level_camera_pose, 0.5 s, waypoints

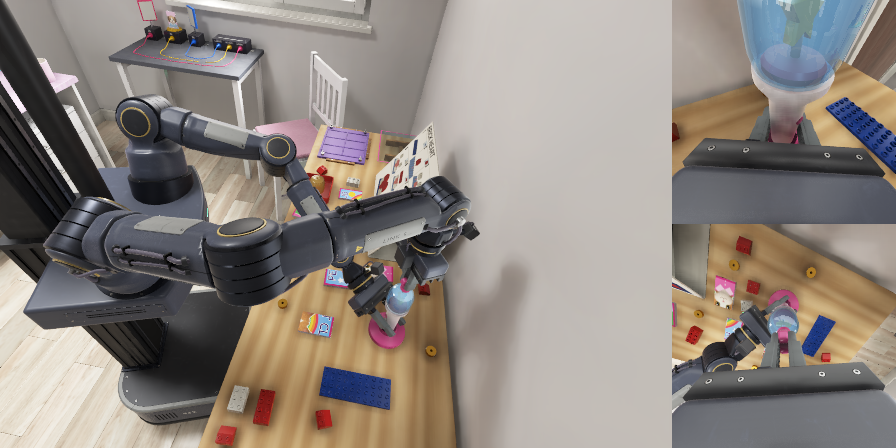R 200 562 384, 0 100 -1, 31 -1 -95, 11. L 211 743 373, 65 41 -64, -70 0 -71, 33. Base. Camera 794, 6 72 69, 100 -8 0
R550641346500600499531499405011 L553686343565541436430500429033 B500500500

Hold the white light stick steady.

R550641346500600500531500405000 L553686343565541436430500429000
